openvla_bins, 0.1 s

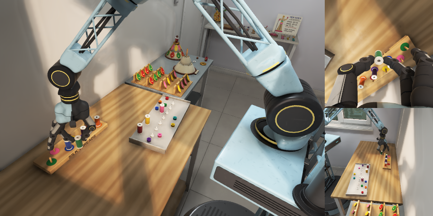R -334 114 825, -9 82 57, -95 10 -29, 19, tips 0 -23 175, 30 95 176, 0 20 178, -30 94 176. Camera 713, 6 -81 -58

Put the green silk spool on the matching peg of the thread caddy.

111 131 121 128 128 128 8 128 128 128 128 128 128 128 128 128 128 128 128
